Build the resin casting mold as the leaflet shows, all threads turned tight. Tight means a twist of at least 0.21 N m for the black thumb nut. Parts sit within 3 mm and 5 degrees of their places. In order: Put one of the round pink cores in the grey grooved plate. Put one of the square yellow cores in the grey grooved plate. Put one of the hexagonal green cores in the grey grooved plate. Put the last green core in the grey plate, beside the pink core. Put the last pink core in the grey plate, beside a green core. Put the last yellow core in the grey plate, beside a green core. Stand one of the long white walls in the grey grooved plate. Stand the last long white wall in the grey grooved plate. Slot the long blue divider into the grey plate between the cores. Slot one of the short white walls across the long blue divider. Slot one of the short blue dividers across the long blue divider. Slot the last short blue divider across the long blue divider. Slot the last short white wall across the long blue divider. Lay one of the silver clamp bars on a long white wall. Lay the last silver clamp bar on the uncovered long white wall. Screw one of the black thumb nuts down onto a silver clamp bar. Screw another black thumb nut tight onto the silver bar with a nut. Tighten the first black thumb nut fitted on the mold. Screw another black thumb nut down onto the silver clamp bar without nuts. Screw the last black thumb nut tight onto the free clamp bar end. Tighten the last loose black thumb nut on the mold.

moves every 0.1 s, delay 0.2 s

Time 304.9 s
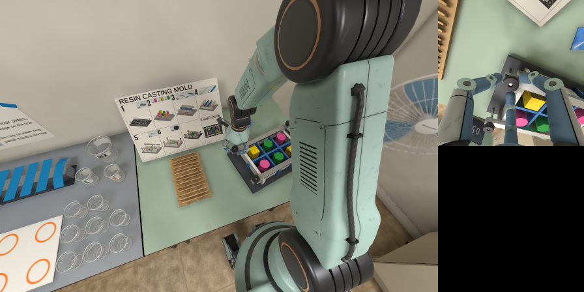C557 R519656351500600500584500555036t500474646i523512646m477513646e533521305

R500500500501446500500
R500500500500446500500
R500500500500446500500
R500500500500445500500
R500500500500446500500
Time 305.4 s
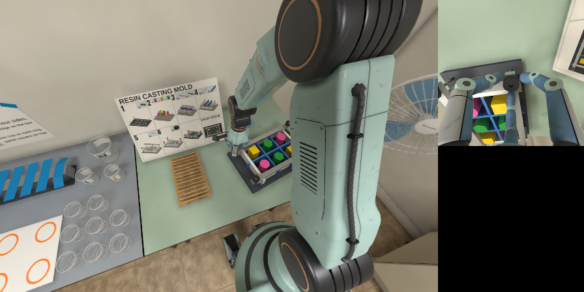C557 R518656351500600500497500600038t500473646i523513646m476514647e533521304

R500500500500447500500
R500500500500447500500
R500500500500446501500
R500500500500446501500
R500500500500446500500
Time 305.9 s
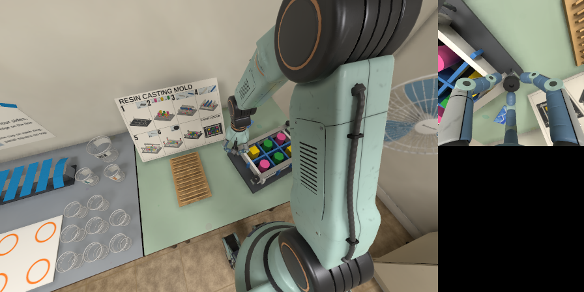C557 R518656351499600500413499549038t500473646i523513646m476514647e533521304

R500500500500445500500
R500500500501446500500
R500500500501446500500
R500499500500445500500t500504501i497498501m505497500
R500500500500446500500
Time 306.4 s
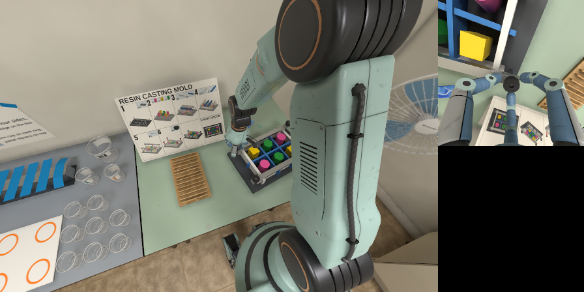C557 R519656351500600500413500451038t500473646i523513646m476514647e533521304

R500500501500450500500t500504500i496498500m505497499
R500500500500468500500
Rt500505498i494497497m506497497
Rt500509496i488493494m513493494
Rt500514494i483490491m519490491
